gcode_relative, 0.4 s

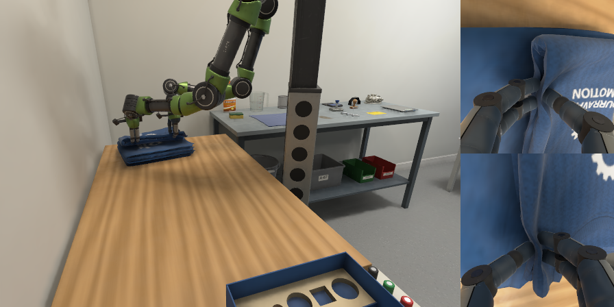R 503 -60 898, 21 -25 -94, 58 -75 33, 2, tips 0 -10 145, 12 8 147, -12 9 147. L 654 57 899, 20 -27 -94, 57 -75 34, 1, tips 0 13 146, 12 -5 148, -12 -5 147. Base. Camera -36 1163 1284, 18 -92 -35, -98 -19 0

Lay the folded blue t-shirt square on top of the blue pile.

T1 G91 G1 X-7.7 Y8.5 Z3.0 A0.5 B0.1 C0.4 S0.0
T2 G91 G1 X-8.7 Y9.5 Z2.8 A-0.1 B0.1 C0.6 S0.0
